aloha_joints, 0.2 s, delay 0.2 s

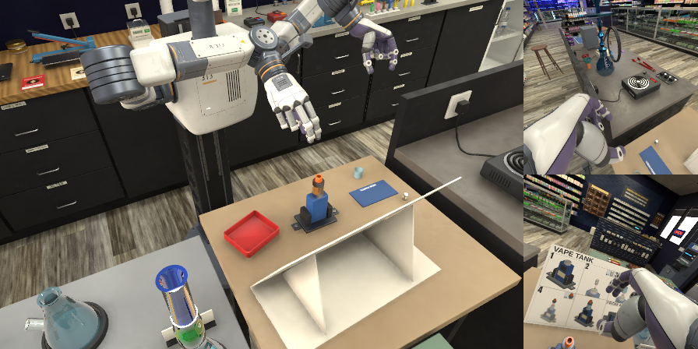R joints 122 20 -94 114 64 -92 116, 530 6 307, 37 16 -91, 89 -33 30, 48, tips 15 16 124, 24 78 125, 7 79 125, -10 40 66, -21 39 60. L joints 9 120 23 135 87 -87 133, 423 350 329, 49 -16 -85, -30 -95 1, 32, tips 15 -14 125, 15 -78 125, 6 -44 75, -10 -40 66, -21 -39 60. Torso joints 658. Base. Camera 1040 -431 743, -66 40 -64, 55 84 -4
[0.165, 2.100, 0.398, 2.350, 1.524, -1.515, 2.325, 0.33, 0.015, -0.014, 0.125, 0.015, -0.078, 0.125, 0.006, -0.044, 0.075, -0.010, -0.040, 0.066, -0.021, -0.039, 0.060, 2.124, 0.356, -1.645, 1.987, 1.109, -1.605, 2.027, 0.50, 0.015, 0.016, 0.124, 0.024, 0.078, 0.125, 0.007, 0.079, 0.125, -0.010, 0.040, 0.066, -0.021, 0.039, 0.060, 0.658, 0.000, 0.000, 0.000]

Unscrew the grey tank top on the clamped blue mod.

[0.142, 2.142, 0.414, 2.345, 1.550, -1.528, 2.353, 0.32, 0.015, -0.015, 0.125, 0.015, -0.079, 0.125, 0.006, -0.043, 0.075, -0.010, -0.040, 0.066, -0.020, -0.039, 0.060, 2.093, 0.201, -1.658, 1.793, 1.290, -1.751, 2.171, 0.52, 0.015, 0.014, 0.124, 0.024, 0.079, 0.125, 0.007, 0.079, 0.125, -0.010, 0.040, 0.066, -0.021, 0.039, 0.059, 0.659, 0.000, 0.000, 0.000]
